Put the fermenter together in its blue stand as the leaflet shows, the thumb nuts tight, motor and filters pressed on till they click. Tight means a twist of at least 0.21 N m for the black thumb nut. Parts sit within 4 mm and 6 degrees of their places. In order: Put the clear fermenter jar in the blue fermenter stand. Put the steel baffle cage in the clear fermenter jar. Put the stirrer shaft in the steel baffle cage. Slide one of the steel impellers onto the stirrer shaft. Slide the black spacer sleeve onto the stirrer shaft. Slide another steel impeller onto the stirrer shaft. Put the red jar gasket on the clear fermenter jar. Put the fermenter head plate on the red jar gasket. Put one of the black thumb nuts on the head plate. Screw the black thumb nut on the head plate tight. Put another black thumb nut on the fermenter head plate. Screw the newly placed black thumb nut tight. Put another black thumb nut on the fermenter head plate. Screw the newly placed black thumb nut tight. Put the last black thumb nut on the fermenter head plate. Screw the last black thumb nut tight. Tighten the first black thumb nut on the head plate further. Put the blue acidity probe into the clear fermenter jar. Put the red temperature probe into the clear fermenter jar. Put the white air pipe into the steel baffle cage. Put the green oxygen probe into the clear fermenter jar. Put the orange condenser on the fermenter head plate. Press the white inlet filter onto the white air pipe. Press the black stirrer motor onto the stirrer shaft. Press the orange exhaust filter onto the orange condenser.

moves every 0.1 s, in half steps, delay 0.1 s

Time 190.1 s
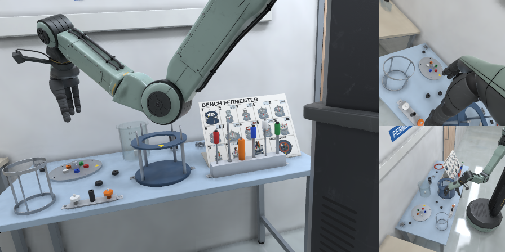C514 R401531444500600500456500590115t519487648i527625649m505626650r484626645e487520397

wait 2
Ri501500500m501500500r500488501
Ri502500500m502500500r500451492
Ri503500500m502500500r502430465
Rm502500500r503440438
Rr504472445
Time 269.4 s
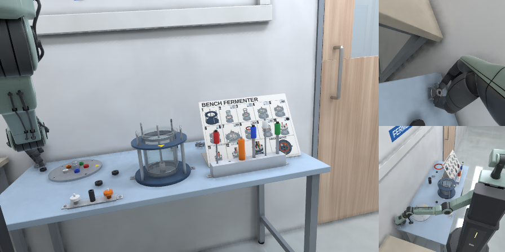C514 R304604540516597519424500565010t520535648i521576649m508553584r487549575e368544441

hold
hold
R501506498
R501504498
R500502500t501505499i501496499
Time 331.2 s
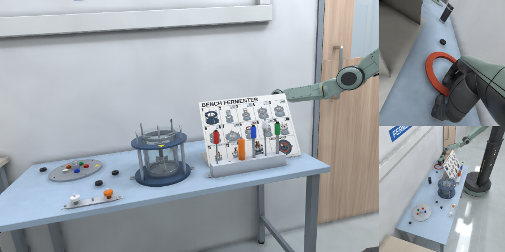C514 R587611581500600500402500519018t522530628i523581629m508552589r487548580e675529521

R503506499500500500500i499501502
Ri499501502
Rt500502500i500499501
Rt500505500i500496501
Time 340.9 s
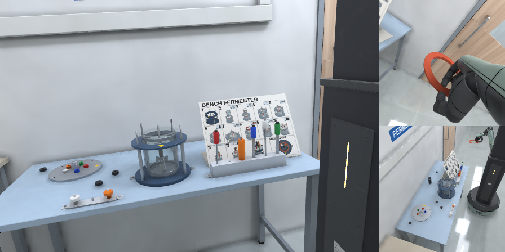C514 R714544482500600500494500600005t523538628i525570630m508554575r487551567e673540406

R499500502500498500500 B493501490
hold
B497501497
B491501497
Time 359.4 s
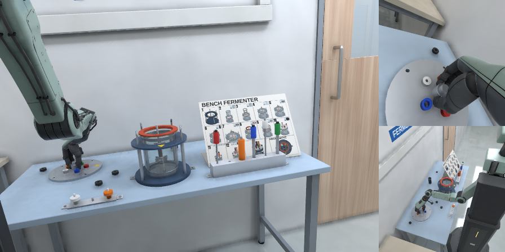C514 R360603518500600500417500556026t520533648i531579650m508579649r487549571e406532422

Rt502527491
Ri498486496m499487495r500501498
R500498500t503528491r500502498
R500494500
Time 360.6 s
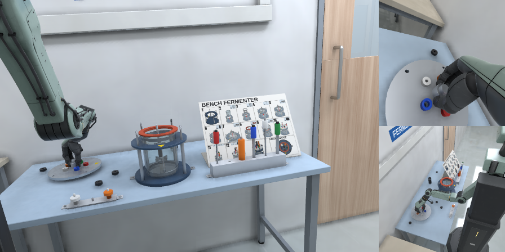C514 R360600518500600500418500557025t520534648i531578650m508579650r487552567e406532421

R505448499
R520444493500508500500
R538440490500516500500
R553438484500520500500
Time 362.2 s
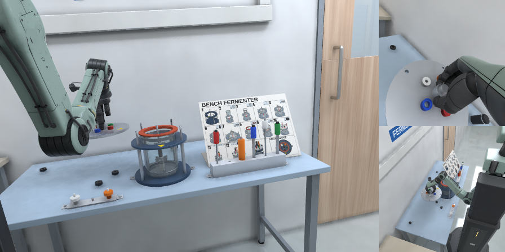C514 R404554507500600500463500593025t519534648i531578650m508579650r487552567e417540406

R567448483500524500500
R570454482498526499500
R573460482498528499500t505531488i497483494
R574464480499530497500
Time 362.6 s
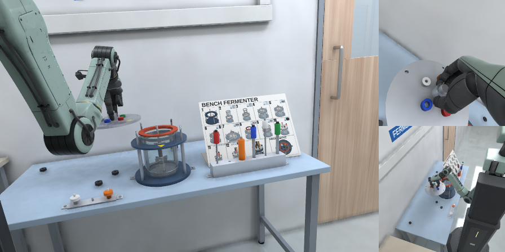C514 R419544503499600500481500598025t519534648i531578650m508579650r487552567e420539406

R574470480499528497500
R574480480500528500500
R574490480500528500500
R574500480499528497500
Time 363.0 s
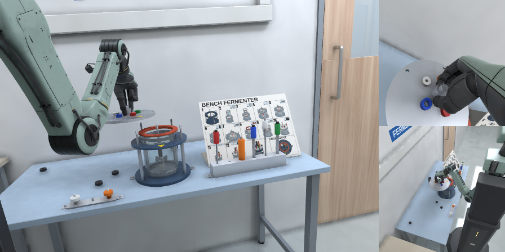C514 R436541499499600500504500600025t521534648i531579650m508579650r487552567e424539406

R573506482499528497500
R571508481501528498500
R571508481501528498500
R565508482500526500500
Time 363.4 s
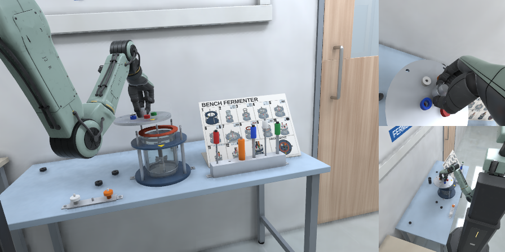C514 R452544495499600500525500597025t521534648i531579650m508579650r487552567e427540402

R556506483498522499500
R542502487499516497500
R528498491501512498500
R515496495t503531489
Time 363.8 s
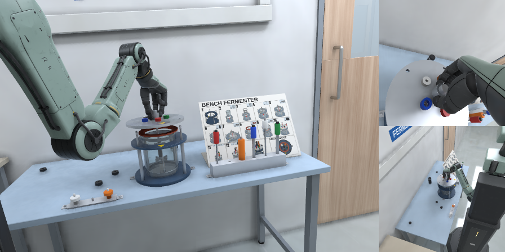C514 R464546492499600500540501592025t521534648i531579650m508579650r487552567e428541400

R504492498501502498500
hold
hold
hold
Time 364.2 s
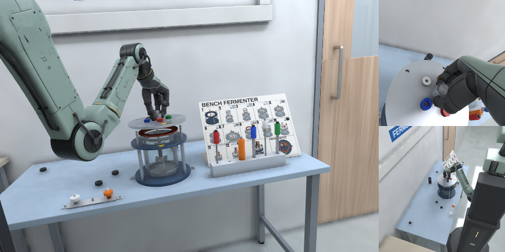C514 R465547492500600500542500591025t520534648i531579650m508579650r487552567e428541399

hold
R499490497
R499490495
hold
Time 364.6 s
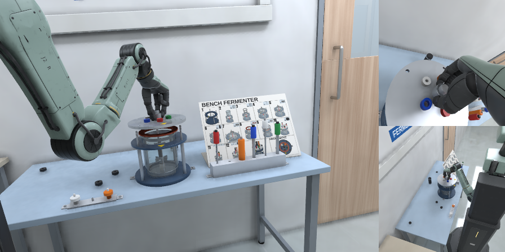C514 R465547492500600500542500591025t520534648i531579650m508579650r487552567e428541399

hold
hold
R498498499502504501500
R497504498503506502500
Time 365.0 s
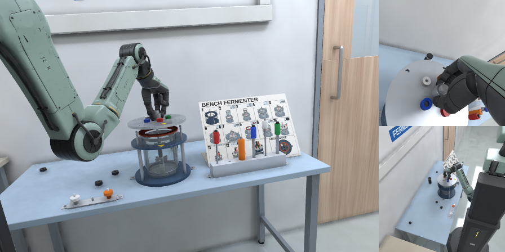C514 R465547492500600500542500591025t520534648i531579650m508579650r487552567e428541399

R497508498
R499508497503502499500
R499510497
R499516497
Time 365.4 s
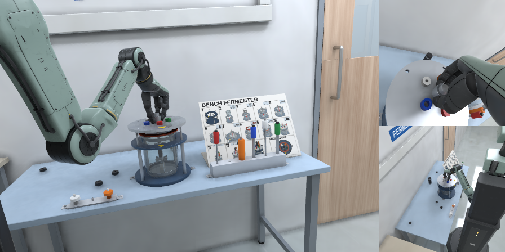C514 R464549492499600502544498590025t520534648i531578650m508579650r487552567e427542397

R499516497497500501500
hold
hold
R501502498
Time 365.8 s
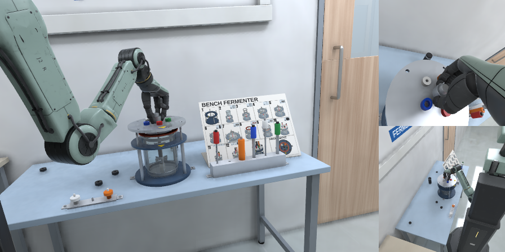C514 R464550492500600503544498590025t520534648i531578650m508579649r487552567e427542396

R499490497
R500480500
R500470500
R499472497
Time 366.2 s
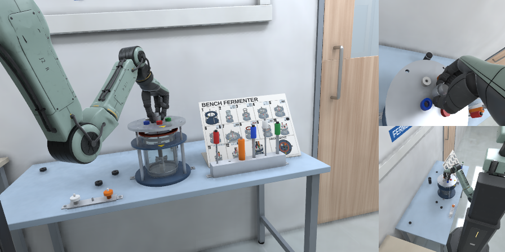C514 R464548492499600501544499590025t520534648i531578650m508579650r487552567e427542397

hold
hold
hold
hold
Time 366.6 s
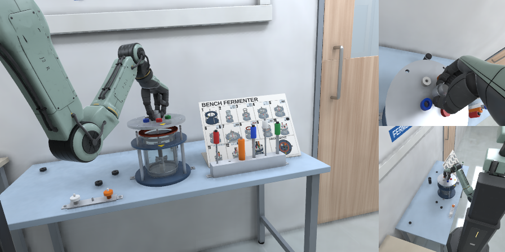C514 R464546491499600501544499590025t520534648i531578650m508579650r487552567e428541398

hold
R502498501501502498500
R503508502
R502512501500502500500
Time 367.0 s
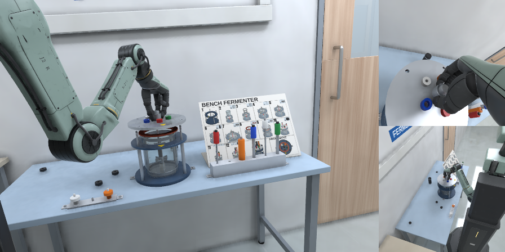C514 R465548492500600501545499589025t520534648i531578650m508579650r487552567e428541398

R500510500
R498508499
R498514496
R499516497t502531489m499486494
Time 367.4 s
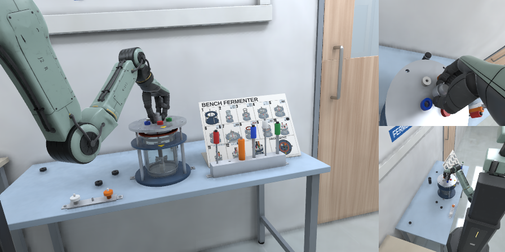C514 R465550492500600502546498589025t520534648i531578650m508579650r487552567e427541397

hold
hold
R499502497
R498490496
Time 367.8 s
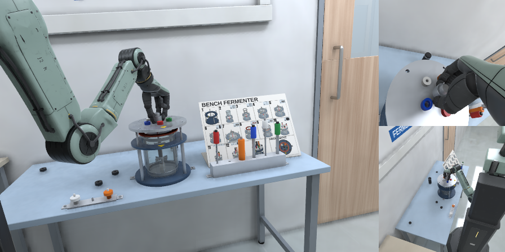C514 R465550492500600502546498589025t520534648i531578649m508579649r487552567e427542397

R497480498
R497470498
R499472497
hold
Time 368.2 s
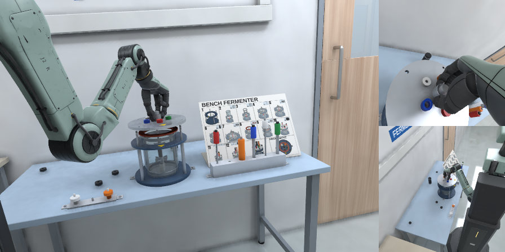C514 R465547492500600501546499589025t519534648i531578650m508579650r487552567e428541398

R498490499
hold
hold
hold
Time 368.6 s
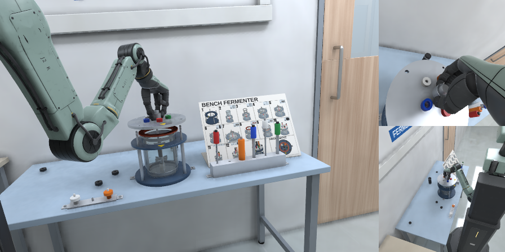C514 R464546492500600501546499589025t519534648i531578650m508579650r487552567e428541399

R498500496500502500500
R498508496500504500500
R497510498
R498508499
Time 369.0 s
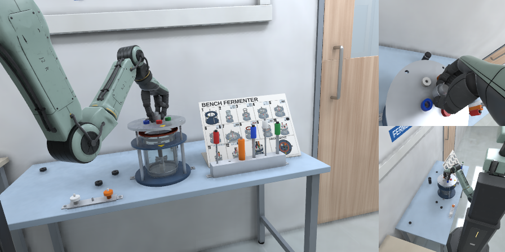C514 R464549492499600501547499588025t519534648i531578650m508579650r487552567e427541398

R499510497
R499514497
R499516497
hold
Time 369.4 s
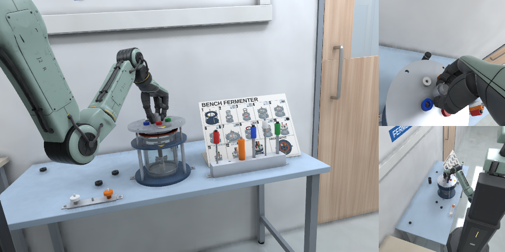C514 R464550492500600502547498588025t519534648i531578649m508579649r487552567e426542396

Rt504530489
hold
R499512497
R501502498
R501490498
R503478499
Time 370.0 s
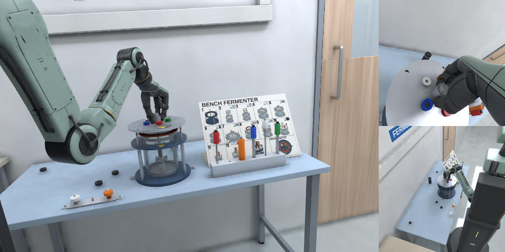C514 R464550492500600501547499588025t519534648i531578649m508579649r487552567e427542397

R503470499
R501472498
hold
R498490499
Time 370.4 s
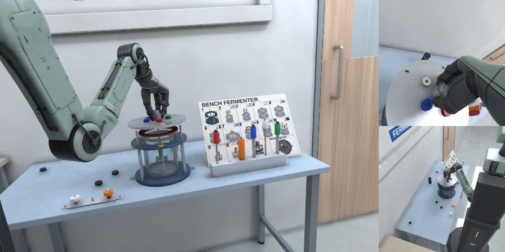C514 R465546492499600501547499588025t519534648i531578649m508579650r487552567e428541399

hold
hold
hold
R498500499
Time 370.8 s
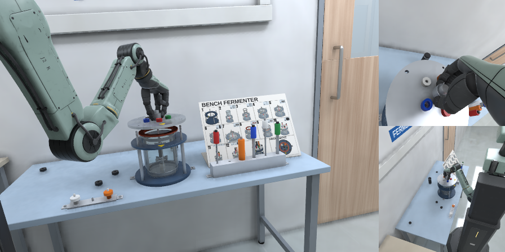C514 R464546492499600501547499588025t519534648i531578649m508579650r487552567e428541399

R497508501
R497510501502502501500
R500510500
R499510497
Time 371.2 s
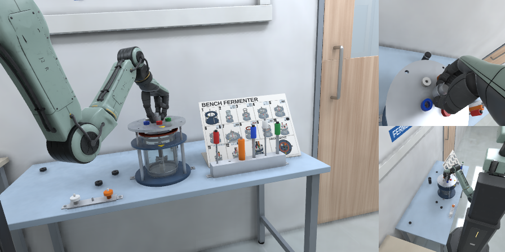C514 R464550492499600502548499588025t519534648i531578649m508579649r487552567e427541397

R499514497
R500516500
hold
hold
R501502498t505531489m500486495
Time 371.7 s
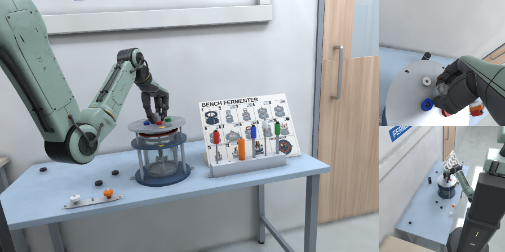C514 R464550492499600503548498588025t519534648i531578649m508579649r487552567e427542397

R500490496
R500478496
R500470496
R500472496
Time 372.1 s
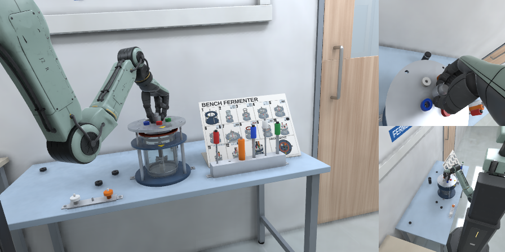C514 R464549492499600501548499588025t520534648i531578649m508579650r487552567e427542398

hold
R500490500
hold
hold
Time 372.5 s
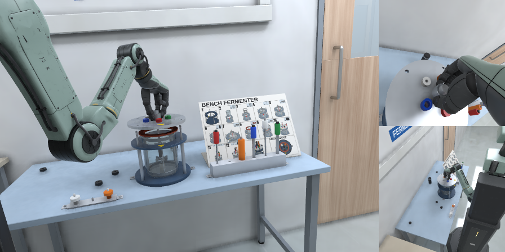C514 R464546492499600502548499588025t520534648i531578649m508579650r487552567e428541399

hold
R498498496499500497500
R500508496499500495500
R500512496
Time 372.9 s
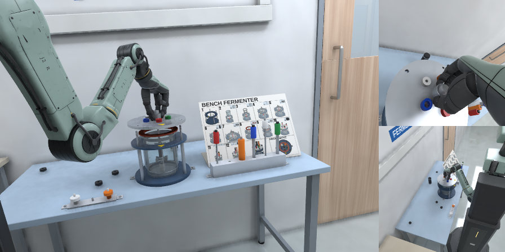C514 R464547492500600501548499588025t520534648i531578649m508579650r487552567e427541398

R499510497
R498508499
R498514499
R499516497500500500500
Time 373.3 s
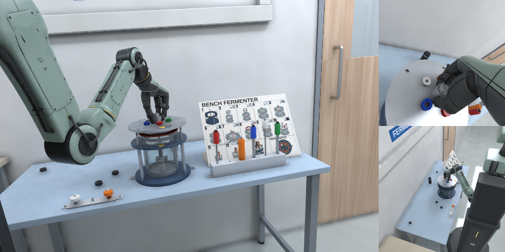C514 R465550491502600501548498588025t520534648i531578649m508579650r487552567e426542396

hold
hold
R500502500
R499490502
